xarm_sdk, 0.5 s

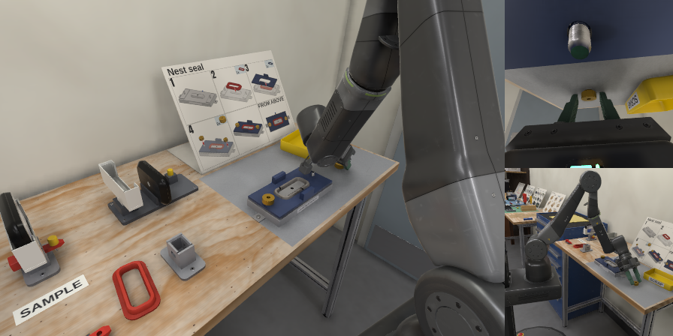R 530 -258 20, 17 -68 -71, 97 24 0, 40. Base. Camera 42 321 440, 73 -43 -53, -49 -87 2
arm.set_servo_cartesian([530.2, -257.5, 20.3, -179.7, 44.4, 104.1])
arm.set_gripper_position(309)
base.move(0.0, 0.0, 0.0)

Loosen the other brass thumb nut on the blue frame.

arm.set_servo_cartesian([522.8, -229.1, 70.5, -194.4, 21.3, 67.6])
base.move(0.1, 0.0, 0.0)
